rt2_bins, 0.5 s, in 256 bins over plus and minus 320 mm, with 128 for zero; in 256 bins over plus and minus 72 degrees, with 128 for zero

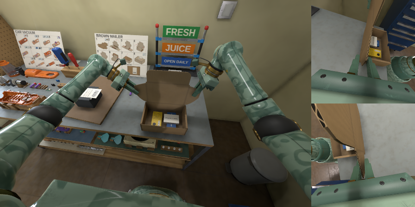R 572 -129 949, -8 33 -94, 99 9 -6, 10. L 563 170 936, -3 -77 -64, -100 -1 5, 22. Base. Head 8 50. Camera 156 11 1335, 64 9 -77, 14 -99 0

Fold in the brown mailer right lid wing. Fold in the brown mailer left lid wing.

0 127 128 128 128 128 122 254 126 128 128 128 128 134 255 128 128 128 128 128
